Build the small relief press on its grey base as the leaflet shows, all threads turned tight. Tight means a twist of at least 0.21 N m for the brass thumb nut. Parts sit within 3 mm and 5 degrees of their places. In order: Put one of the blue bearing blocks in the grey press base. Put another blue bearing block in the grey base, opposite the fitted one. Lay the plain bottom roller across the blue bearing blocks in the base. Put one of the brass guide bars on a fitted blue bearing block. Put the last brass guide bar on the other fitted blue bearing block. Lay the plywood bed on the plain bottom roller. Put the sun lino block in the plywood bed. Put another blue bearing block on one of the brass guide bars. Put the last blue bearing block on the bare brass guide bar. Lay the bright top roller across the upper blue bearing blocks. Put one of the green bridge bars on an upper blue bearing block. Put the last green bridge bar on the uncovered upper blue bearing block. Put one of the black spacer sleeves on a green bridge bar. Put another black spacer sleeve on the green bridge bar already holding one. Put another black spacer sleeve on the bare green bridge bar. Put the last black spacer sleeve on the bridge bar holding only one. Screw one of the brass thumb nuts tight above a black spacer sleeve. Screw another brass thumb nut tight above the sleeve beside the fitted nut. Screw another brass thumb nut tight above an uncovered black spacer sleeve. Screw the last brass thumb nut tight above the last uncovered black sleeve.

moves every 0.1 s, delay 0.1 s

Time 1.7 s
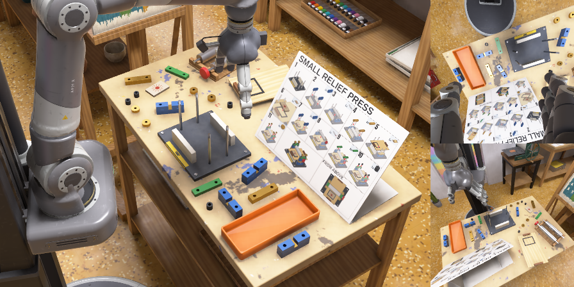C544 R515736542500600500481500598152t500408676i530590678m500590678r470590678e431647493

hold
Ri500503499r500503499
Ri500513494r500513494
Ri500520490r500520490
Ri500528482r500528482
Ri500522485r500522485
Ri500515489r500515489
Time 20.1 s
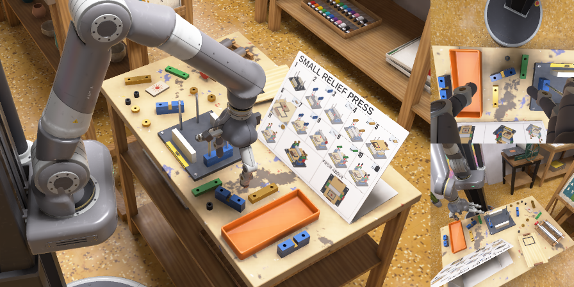C544 R511783519491599493441500581099t500438676i530621661m500560678r470625656e448651493

R499523501498480501500i500505496
R499527501499485501500
R500527500500492500500e516509510
R500526500500498500500
R499521500
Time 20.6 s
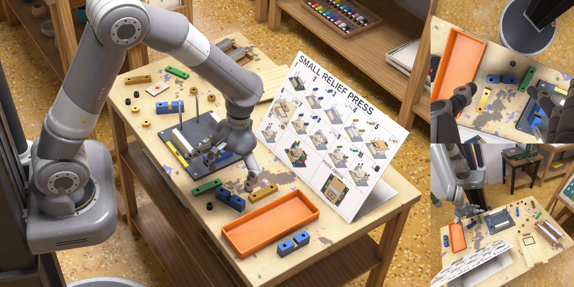C544 R510796519491599489421500561099t500438676i530624657m500560678r470625656e457656498

R499514499
R500506499
hold
R500500500
hold
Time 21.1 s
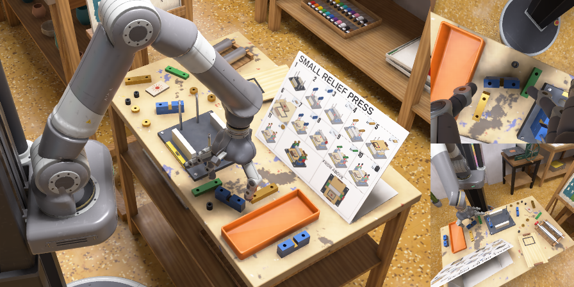C544 R510802519491599489421500561099t500438676i530625657m500560678r470625656e459657498

R500501500
R500507501
R500515501
R501519500
R501520500
R500516500
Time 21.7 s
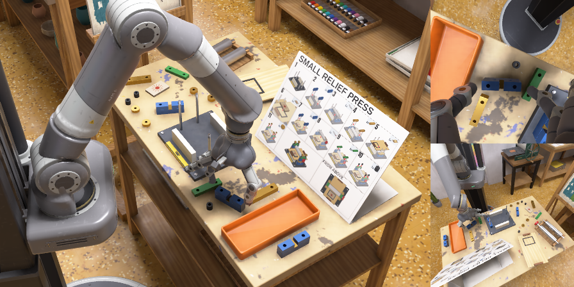C544 R511809519491599489421500561099t500438676i530625657m500560678r470625656e465661501

R499511500t500504500m500496500
R500506500t500512500m500488500
hold
R500500500m500495500
Rt500498500i500499500m500495500r500499501
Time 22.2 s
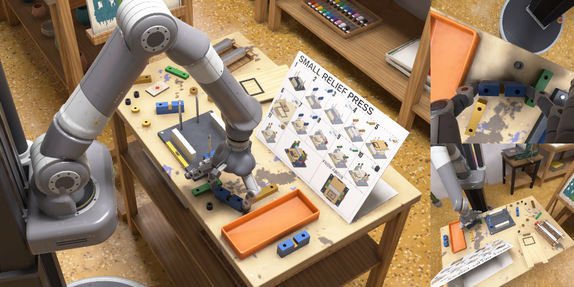C544 R511813519491599489421500561086t500444676i530625657m500554678r470625656e467663501

Rt500504500i500496503m500485499r500494505
Rt500510499i500493506m500475497r500493506
R500498500t500514499i500492506m500475496r500493506
R500486500t500518499i500492506m500474496r500492506
R500471500t500518498i500492506r500492506
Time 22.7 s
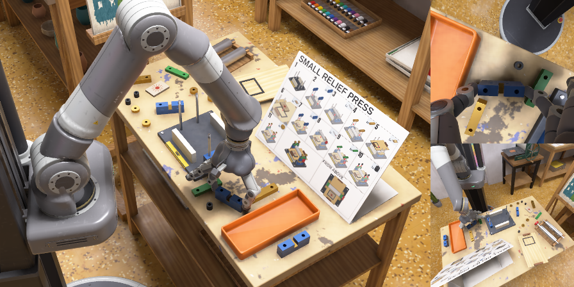C544 R510812519491599489421500561084t500443676i530617663m500550678r470618662e465661501

R500454500i500492505r500492506
R499444502i500492505r500492505
R496442511500505500500t500517499i500492505m500474496r500492505
R491446521500512501500i500492505r500492505
R487456532500524501500i500492505r500492504
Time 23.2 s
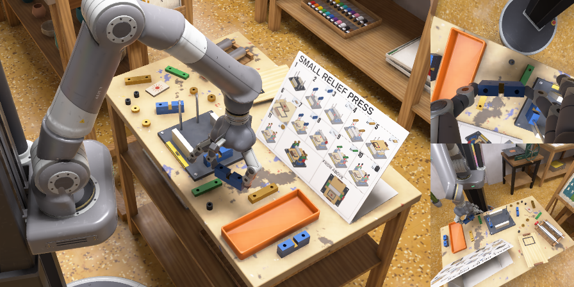C544 R509785523492599490424500565084t500443676i530606671m500551678r470606671e447651495

R484469540499534501500i500491504r500494503
R483480546499538501500
R482487548500539501500i500495502r500496502
R480492547501540501500
R480495547501539500500
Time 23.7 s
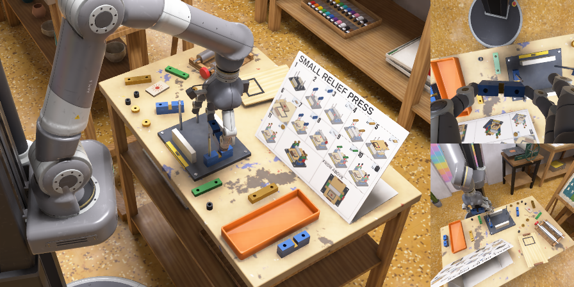C544 R500771546487599497482501598084t500443676i530595676m500551678r470598675e442650499

R480499547501538500500
R481500547501538500500r500498501
R481501546501537500500
R481502545501536500500
R481505545501535500500
